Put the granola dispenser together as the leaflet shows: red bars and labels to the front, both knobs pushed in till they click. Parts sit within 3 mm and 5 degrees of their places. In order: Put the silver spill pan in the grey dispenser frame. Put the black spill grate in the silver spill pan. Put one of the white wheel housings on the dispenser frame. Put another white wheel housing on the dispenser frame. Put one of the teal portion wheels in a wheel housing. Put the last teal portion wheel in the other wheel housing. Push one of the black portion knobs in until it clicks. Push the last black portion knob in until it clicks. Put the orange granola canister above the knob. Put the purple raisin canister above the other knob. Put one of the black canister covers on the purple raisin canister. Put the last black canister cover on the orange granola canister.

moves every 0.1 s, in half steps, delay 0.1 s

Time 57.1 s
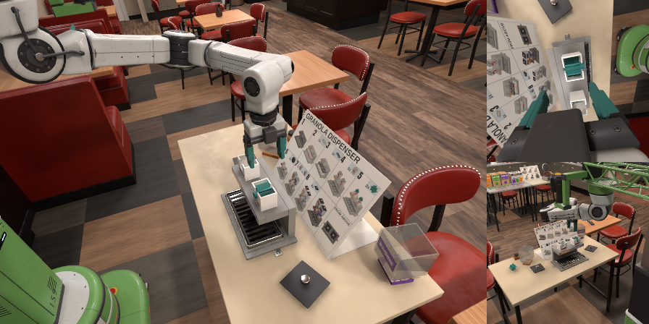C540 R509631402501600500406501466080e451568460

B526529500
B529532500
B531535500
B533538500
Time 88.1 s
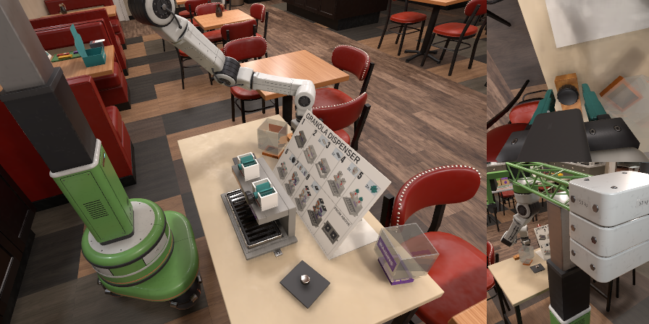C540 R551693499500600500406500467054e476615529

hold
hold
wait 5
R500498502
hold
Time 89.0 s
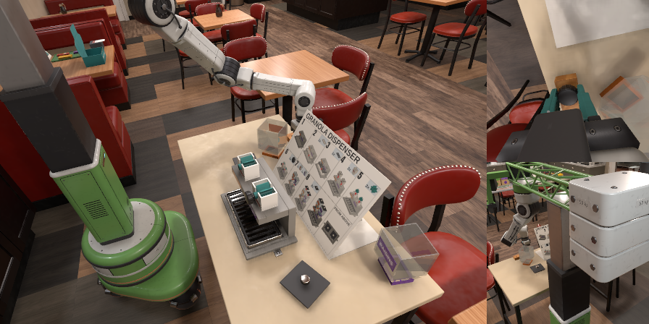C540 R551693499500600500406500467036e476615529

hold
R500496500
R500482500
R500464500
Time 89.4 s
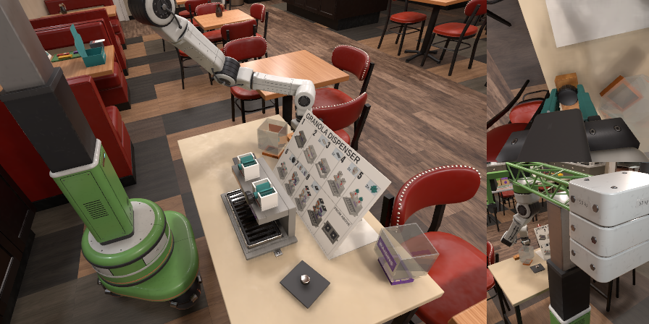C540 R551693499500600500406500467036e476615529

R500446500
R500432500
R500414500
R500400500
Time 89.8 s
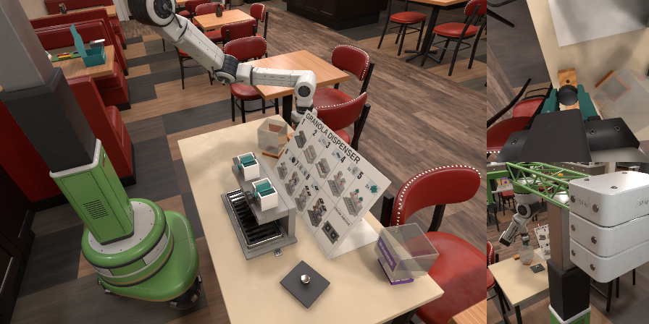C540 R551681499501600500406501467036e475614532

R498396500
R498402502
R498416500
R500434500
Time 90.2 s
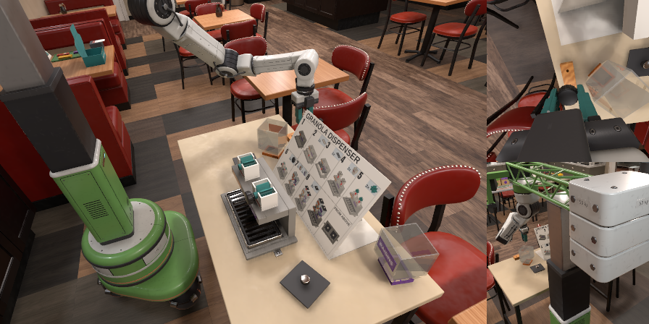C540 R551660499501600500406501467036e477610537

R500464500
R500486502
R500498500
hold
